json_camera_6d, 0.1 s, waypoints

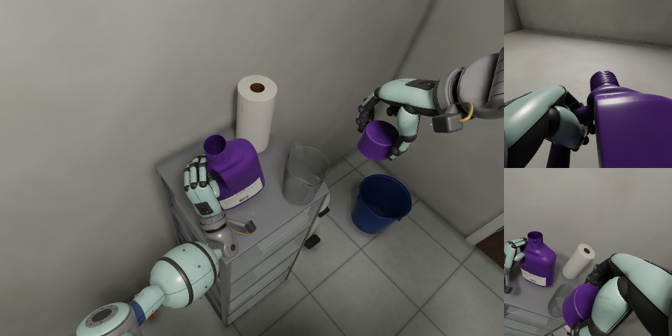R 212 -52 548, -6 59 81, -44 -74 50, 51, tips 16 11 125, 24 77 125, 6 76 125, -10 44 55. L -114 -22 795, -7 -92 39, 39 34 86, 0, tips 14 -62 114, 22 -55 124, 4 -47 123, -12 -43 118. Camera 838, 6 -58 -81
{"right": {"position": [0.212, -0.052, 0.548], "rotation": [-0.896, 0.325, -0.303, -0.440, -0.743, 0.505], "gripper": 0.051, "thumb": [0.016, 0.011, 0.125], "index": [0.024, 0.077, 0.125], "middle": [0.006, 0.076, 0.125], "ring": [-0.010, 0.044, 0.055]}, "left": {"position": [-0.114, -0.022, 0.795], "rotation": [0.919, -0.214, -0.332, 0.389, 0.336, 0.858], "gripper": 0.000, "thumb": [0.014, -0.062, 0.114], "index": [0.022, -0.055, 0.124], "middle": [0.004, -0.047, 0.123], "ring": [-0.012, -0.043, 0.118]}}

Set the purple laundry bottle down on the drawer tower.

{"right": {"position": [0.212, -0.052, 0.548], "rotation": [-0.892, 0.332, -0.306, -0.447, -0.741, 0.501], "gripper": 0.037, "thumb": [0.015, 0.024, 0.124], "index": [0.023, 0.073, 0.125], "middle": [0.006, 0.070, 0.123], "ring": [-0.010, 0.044, 0.055]}, "left": {"position": [-0.113, -0.023, 0.790], "rotation": [0.926, -0.201, -0.320, 0.374, 0.353, 0.858], "gripper": 0.000, "thumb": [0.014, -0.061, 0.114], "index": [0.022, -0.056, 0.124], "middle": [0.004, -0.048, 0.123], "ring": [-0.012, -0.044, 0.119]}}
